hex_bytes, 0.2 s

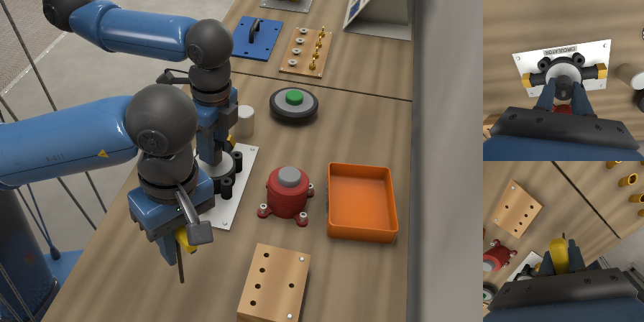R -78 552 400, 0 100 0, -79 0 -61, 22. L -44 625 676, 0 100 0, 55 0 83, 32. Base. Camera 711, 1 70 72, 100 -2 0

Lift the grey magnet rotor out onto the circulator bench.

800800800800800800FFF80A8067B5800800800FEC800800800
